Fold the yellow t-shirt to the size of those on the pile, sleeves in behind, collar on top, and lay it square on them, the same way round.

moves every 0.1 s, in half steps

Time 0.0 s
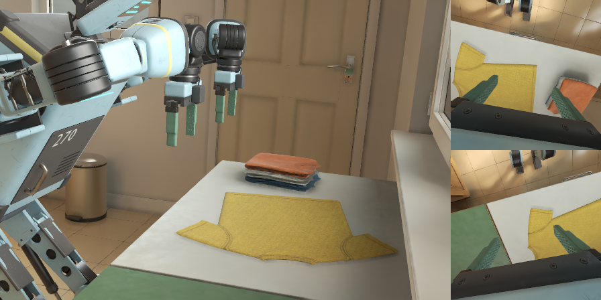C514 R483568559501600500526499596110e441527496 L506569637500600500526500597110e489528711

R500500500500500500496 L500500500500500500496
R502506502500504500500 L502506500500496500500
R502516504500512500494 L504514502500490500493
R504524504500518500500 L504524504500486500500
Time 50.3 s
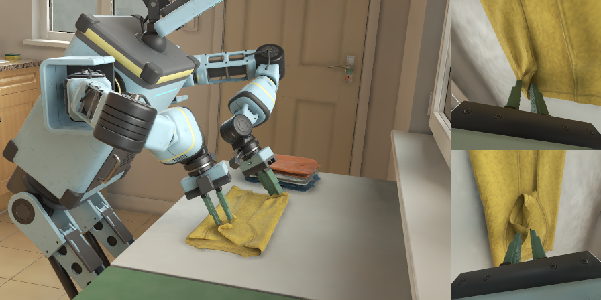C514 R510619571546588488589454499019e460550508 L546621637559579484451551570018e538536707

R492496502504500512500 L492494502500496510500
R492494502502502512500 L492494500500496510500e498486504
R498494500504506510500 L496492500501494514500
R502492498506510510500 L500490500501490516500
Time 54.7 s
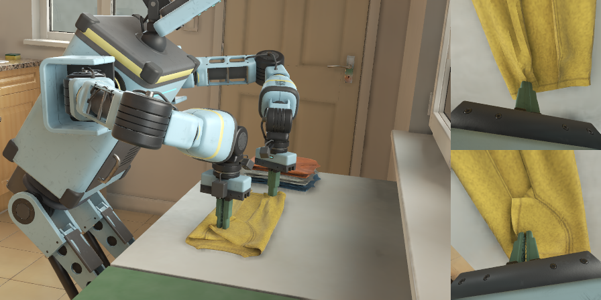C514 R508624574500600500591500458005e467549512 L543624642500600500423500563000e539541713

R470498503 L475502523500494500500e497490518
R470496503 L475502523
R472494503500500500504 L475500519500496500500
R474492505500498500500 L475500515500492502500
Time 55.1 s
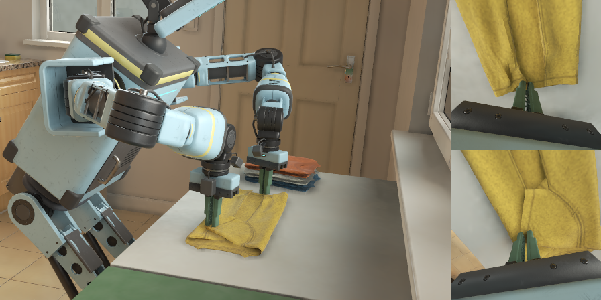C514 R502623575500600500591500459007e464548511 L537624647501600500420501560004e538539718

R476488505500496500504 L480494511500490502505
R480484503500496500500 L482488507500490500500
R486480501500496500503 L482482505502488500503
R492478502500494500500 L484480505502488500500
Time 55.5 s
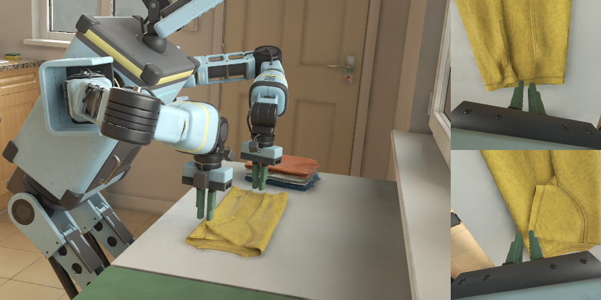C514 R498619575501600500592499462013e462547510 L533621649500600500415500553011e537538720

R498480502500494502503 L486482503500488500503
R504480502500496502500 L486484503500490500500
R506480504500496500503 L486484503500490500503
R506480504500496500500 L488484504500488500500
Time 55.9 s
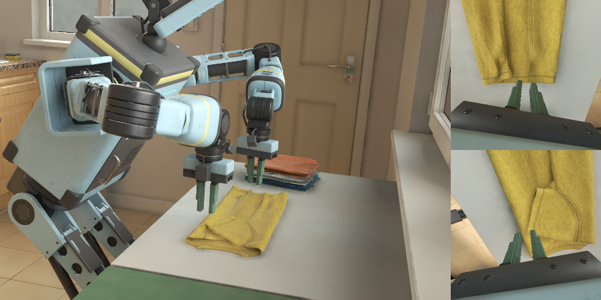C514 R498615576500600500594500465019e462545510 L530617649500600500411500546017e537535721

R508482506500496500503 L488484504500490500504
R512482506500496500500 L490484502500490500500
R514482507500496500503e512482508 L490484502500490500503
R518482507500496500500 L490484502500490502500
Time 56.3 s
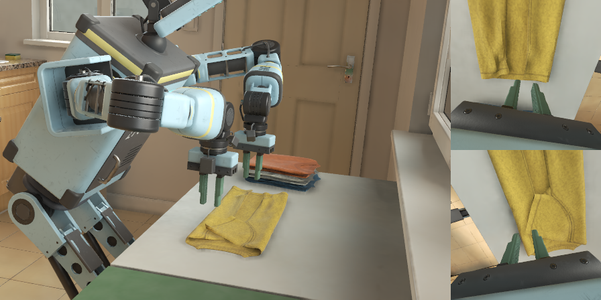C514 R501611577500600500595500468025e464542511 L528614650501600500408500539024e536533722

R520482507 L492484500500490502503
R520484507500498500500 L492486500500492500500
R524484505500496500505 L492486500500492500503
R528484507500496500500 L494486502500492500500
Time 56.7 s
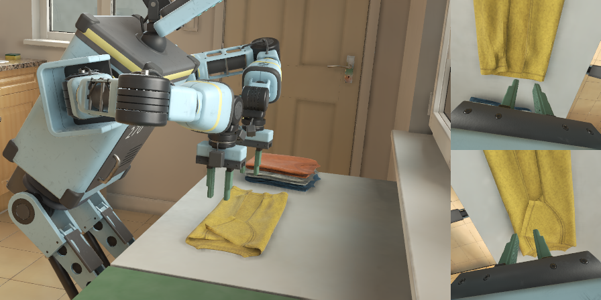C514 R506607579500600500595500470030e467540513 L526611650500600500405500532030e536531723

R528484507 L496486502500492500500
R516490503500498500500
hold
hold
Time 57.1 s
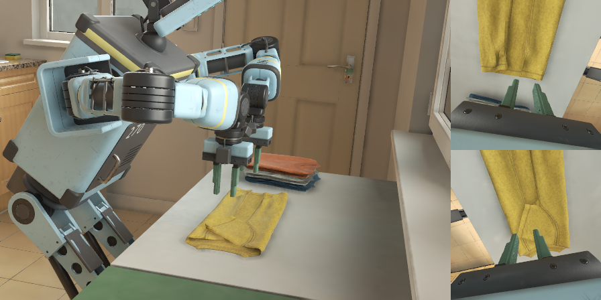C514 R509605579500600500596500472030e469539515 L526609650500600500404500530030e535530723

hold
R524500511 L494500500500498498500
R547500520500500502500 L488500502500498496500
R557500526500498504500 L486500503498500496500
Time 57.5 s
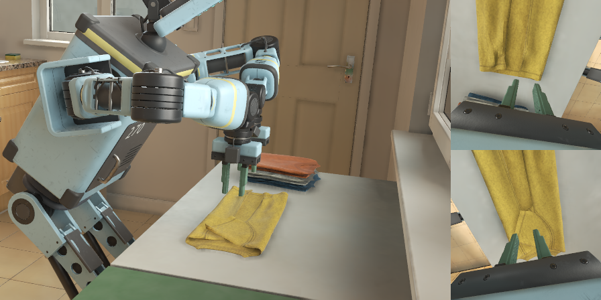C514 R516605582499600500596501472030e473539517 L524609650502600500404502529030e535530723

R557502528502498504500 L486502503498500496500
R557500530502498504500 L486502503498498496500
R559500532e544496544 L486502503498498496500
R557500538500498502500 L486502503498500496500
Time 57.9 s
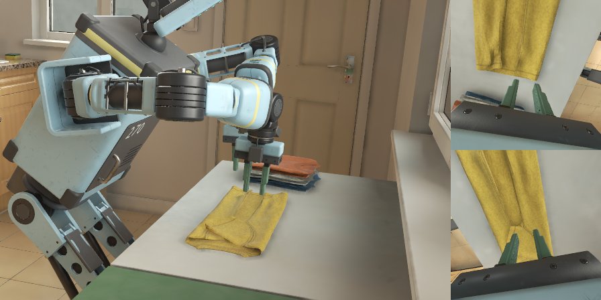C514 R529605589496600501596504473030e483540526 L521610651505600498404506528030e535529723

R554500542502498504497 L486502503500500496500
R548500546502498504500 L488504502500498494500
R542500548500498504500 L488504502498498494497e498490492
R536500553 L490504502498500496500
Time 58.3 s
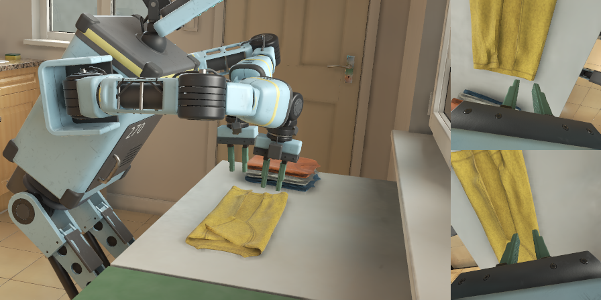C514 R539605599492600502596508475027e493541538 L518610652509600498404510527027e535528722

R530500559502500502500 L492504502498498496500
R526502563502500502500 L492506502498498494500
R525506567502500502500 L494506502498500494500
R525508571502500502500 L496506500
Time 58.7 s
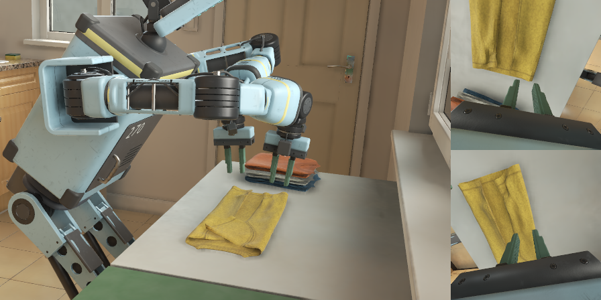C514 R545606613490599503596510475027e500543552 L517612652513599496404514526027e535528721

R523510573500500502500e527506577 L498508500
R521512571500500502500e523508577 L498510500
R521514567502500502500e519512575 L496512502500498500500
R518516563 L496514500
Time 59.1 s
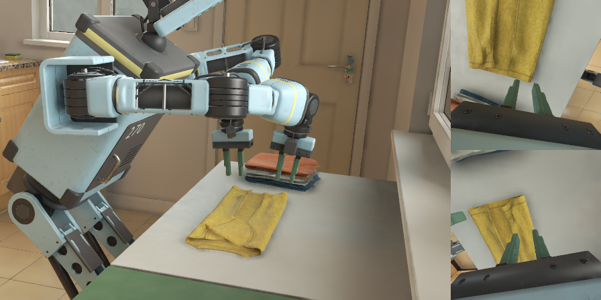C514 R550609629488599503596513475027e506545568 L516614652513599496404514525027e536529720

R516516557500500500500 L498514500
R512520550500500502500 L498514500
R506524542 L500514500
R501534536 L500514500
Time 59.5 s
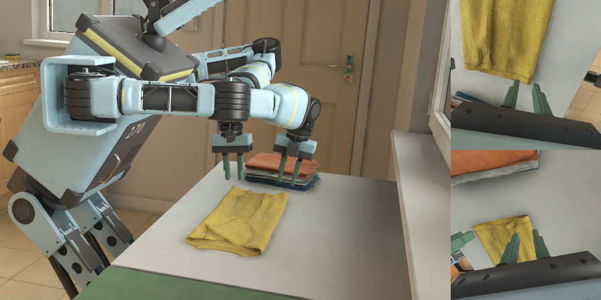C514 R552614639486599503596514475027e507549581 L516617652513599496404514525027e536531719

R499540530 L498514500
R497526518
hold
hold
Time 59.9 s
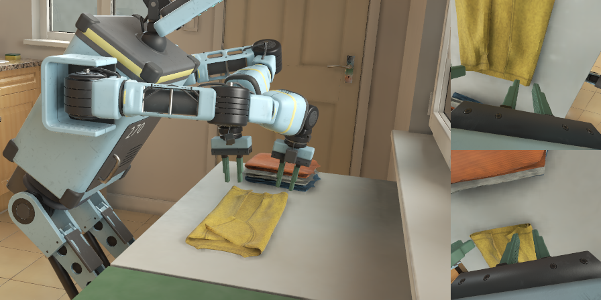C514 R552618642486599503596514475027e507552585 L516619652513599496404514525027e537533719

L500500500
L502502500500500500503
R500506500 L502508498
R498514500500500500503 L500514498
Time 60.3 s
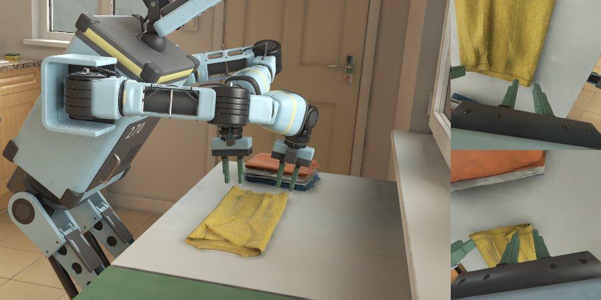C514 R552619642487599503596514475027e507553585 L516620652513599496404514525030e537533718

R496520500 L500518498
R496520502500500500504 L500520498
R496520502 L500520496
R498516500 L502516496500500500503
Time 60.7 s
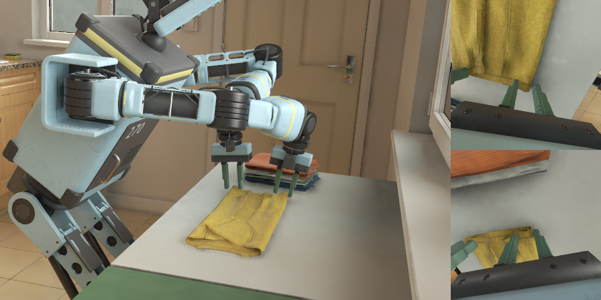C514 R551624642487599503596514475032e507555585 L516624651513599497404514525030e538536717

R498508500 L502510498
R500502500
hold
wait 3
R500502500
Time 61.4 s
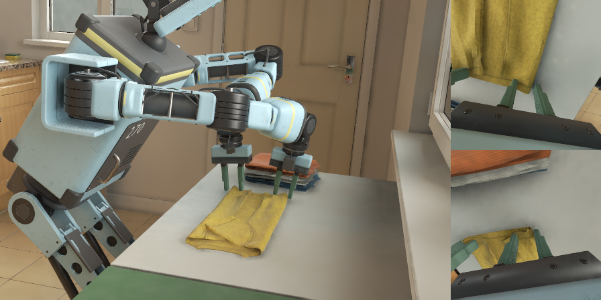C514 R551624642487599503596514475032e507555585 L516625651513599497404514525033e538537716

R500504500 L500502500
R498506500 L500504500
R498506500 L500504500
R500506500 L500504500
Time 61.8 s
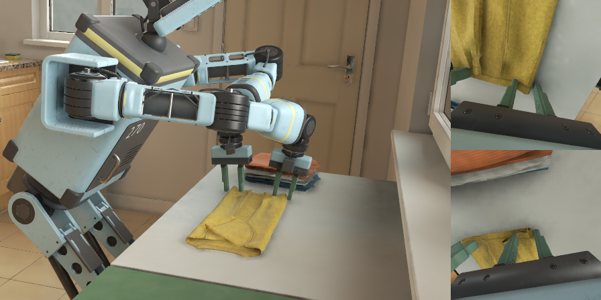C514 R551625642487599503596514475032e507556585 L516625651513599497404514525033e538538716

R500506500 L500504500
R500506500 L500504500
R498506500 L502504500
hold
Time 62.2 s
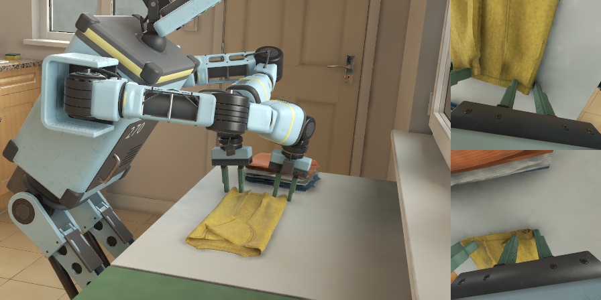C514 R551626642487599503596514475032e507557585 L516626651513599497404514525033e538538716

R500502500 L500502500
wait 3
R500504500 L500502500
L500504500
hold
R500506500 L502506500
hold
R500506500500500500493 L502504500500500500494
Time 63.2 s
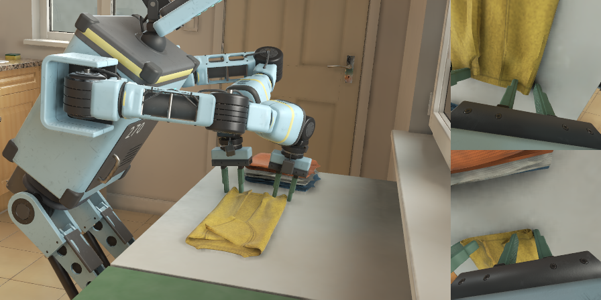C514 R551626642487599503596513475032e507557585 L516626651513599497404514525033e538539716

hold
R498504500
hold
R498504500500500502496 L502504500500500500494
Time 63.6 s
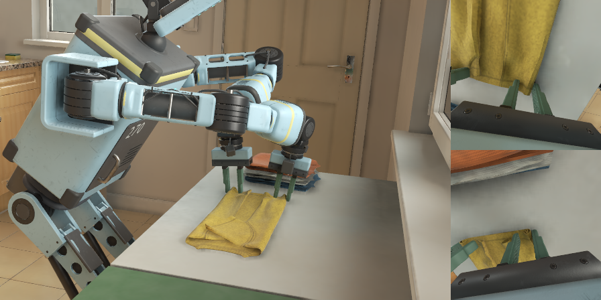C514 R551627642487599503596513475022e507557585 L517627651513599496404514525022e538539716

R498506500
R498504500500500500495 L500504500500500500495
hold
R500506500500500500495 L500504500500500500495
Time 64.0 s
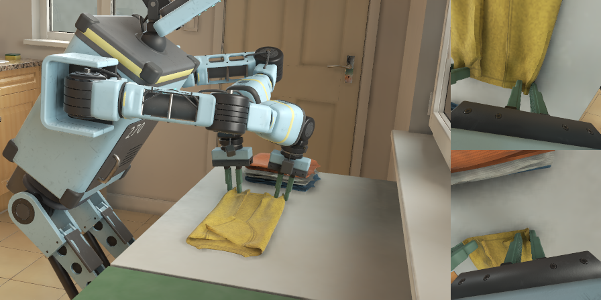C514 R550627643487599504596514475013e507557585 L517626651514599496404515525013e538539716

hold
R500506500500500500496 L502504500500500502496
R498504500
R500506500500500498497 L502506502500500502497
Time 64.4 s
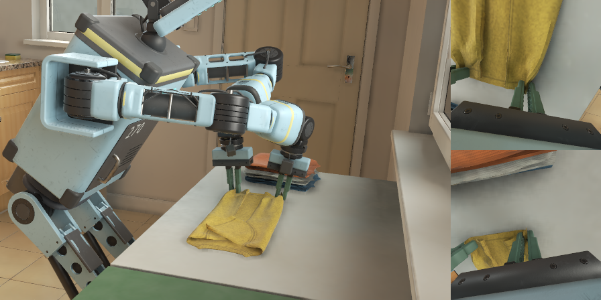C514 R550626643487599504596514475006e507557585 L517626651514599496404515525006e538539716

R500506500
L500506502
R500504500
L500504502
R500506500500500502490
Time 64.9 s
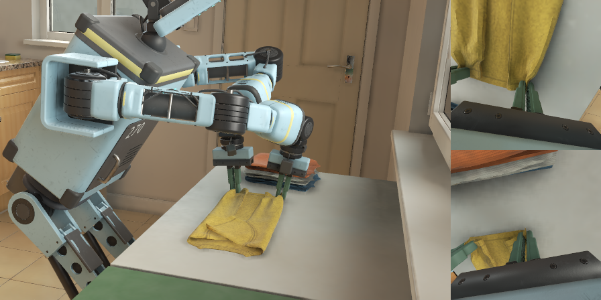C514 R550626643487599504596513475004e507557584 L517626651514599496404514525005e538538717

L500506502
hold
hold
R500504500 L500504502
hold
R500506500
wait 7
R500504500
hold
R500506500 L500506502
hold
L500504502
hold
hold
hold
hold
hold
hold
R500504500
hold
R500506500
hold
L500506502
hold
L500504502
hold
hold
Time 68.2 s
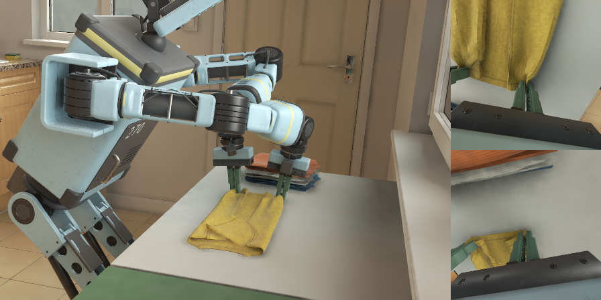C514 R550626643486599504596514475004e507557585 L517626651514599496404514525005e538539717

hold
hold
R500504500
hold
R500506500
hold
hold
hold
L500506502
hold
L500504502
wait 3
R500504498
hold
hold
R500492500502500498500 L500492504504500500500
R502480502504500498500 L500480506508500498500
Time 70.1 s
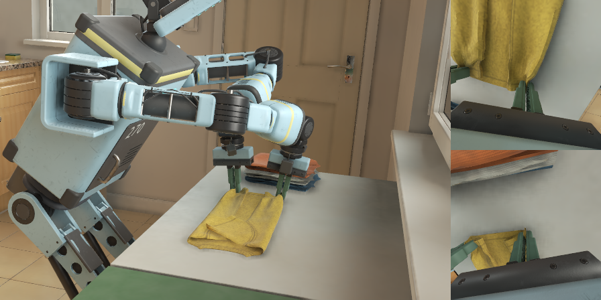C514 R550626643487599505596514475004e507556584 L517625651514599497404514525005e538538716

R504470502508502498500 L500472504510500498500
R502466504508502498500 L502468504510500498500
R502466506508500498500 L502466504510500498500
R502466506510500498500 L502464506510500496500
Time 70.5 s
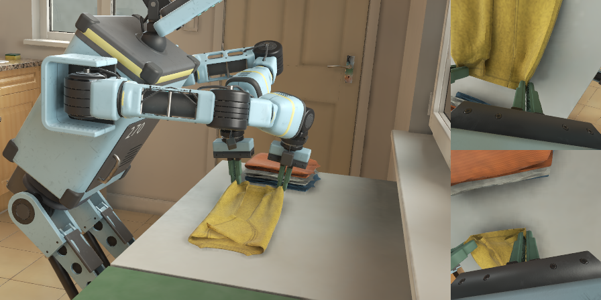C514 R550619644489599510596514475004e507553580 L518619652515599504405514526005e537533714

R502464508510500498500 L502464508510500496500
R502462508510500496500 L502464508510500498500
R504460510510500496500 L504462510510500498500e490466496
R504460512510500498500 L506460512512500496500
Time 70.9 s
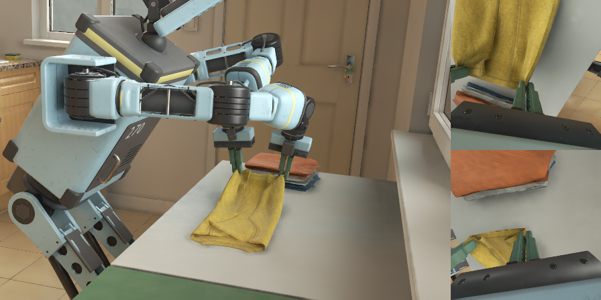C514 R551610646491598518596513476004e507550577 L518610654517598512405514528005e536526713

R501462514510500498500 L503460514512500496500
R503460514512500496500 L503460514510500498500
R505460514512500496500 L503460514510500498500
R503460514510500498500 L504460512512500496500
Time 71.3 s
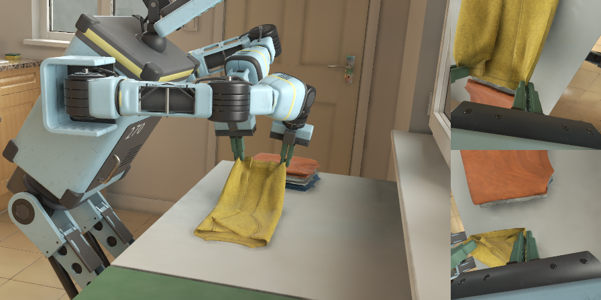C514 R552602649493596526597513477004e507547575 L519601657519596520405513529005e533520713

R501460514510500498500 L504460512512500496500
R504462512510500498500 L504462512510500498500e488472502
R504460512510500498500 L504462510508500498500e486470503
R504462510508500498500 L502462508508500498500
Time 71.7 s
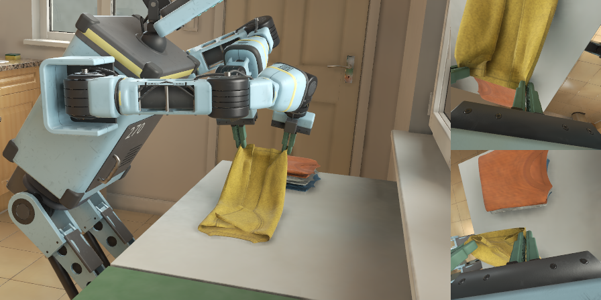C514 R552593651494594533597513478004e506545574 L520593660521594527405513530005e531514713

R502464508506500498500 L502464508508500498500
R502466508506500498500 L504464508508500498500
R502466510508500498500 L504466510508500498500e498494506
R504466508508500498500 L502468508506500498500e504506508
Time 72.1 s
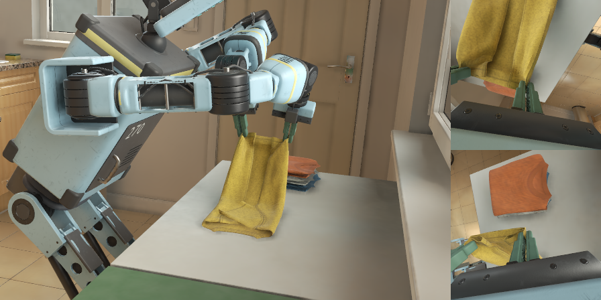C514 R553585653496592538597513479004e506542574 L520584661523592532406513531005e529510714

R504470508506500498500 L502470508506500498500e500502506
R502474508506500498500 L504474508506500498500
R500484504 L502484504
R500494500 L500494500502500500500
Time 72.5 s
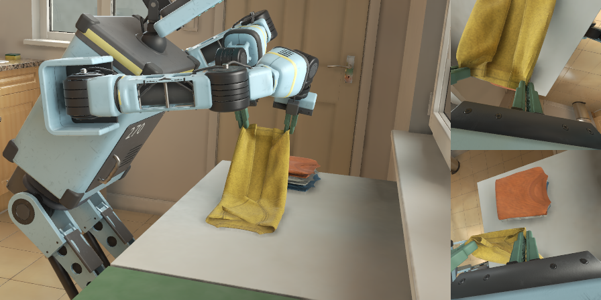C514 R553579655497591542597513480004e506540573 L520579663524590535406513531005e528510715

hold
hold
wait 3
B500497500
B500491500
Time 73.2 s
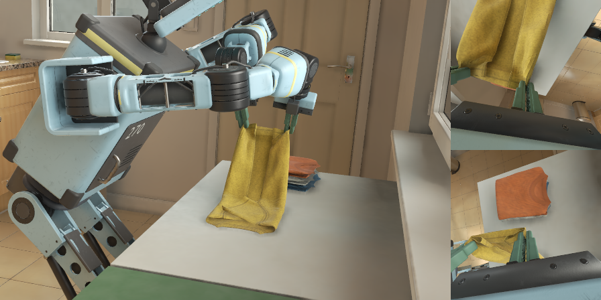C514 R553579655497591542597513480004e506540573 L520579663524590536406512531005e528510714

B500484500
B500479500
B500474500
B500470500
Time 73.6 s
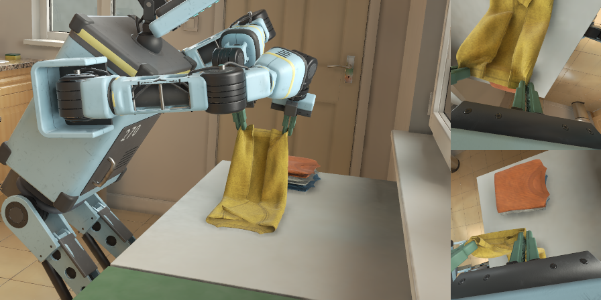C514 R551579646497591542597513480004e503540565 L518579654524590536406512531005e526510706

B500467500
B500466500
L500500500 B500466500
B500467500
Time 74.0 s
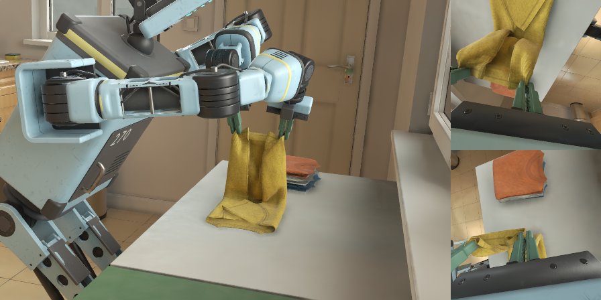C514 R547579632497591542597513480004e500540550 L514579640524590536406512531005e522510692

B500469500
B500472500
B500477500
B500482500
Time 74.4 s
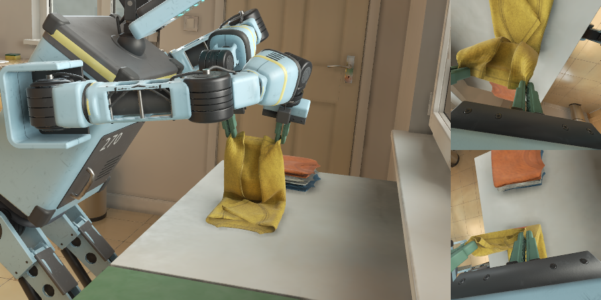C514 R544579619497591542597513480004e496540538 L511579627524590536406512531005e519510680

B500488500
B500494500
hold
hold
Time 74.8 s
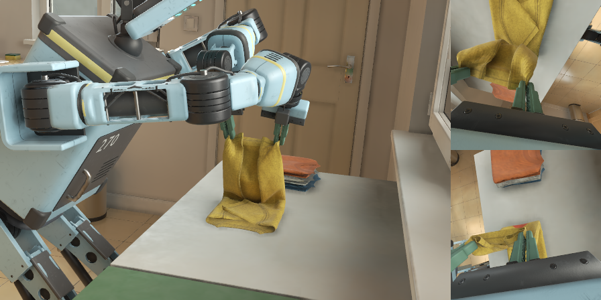C514 R543579616497591542597513480004e496540535 L510579624524590536406512531005e518510676

hold
hold
hold
hold
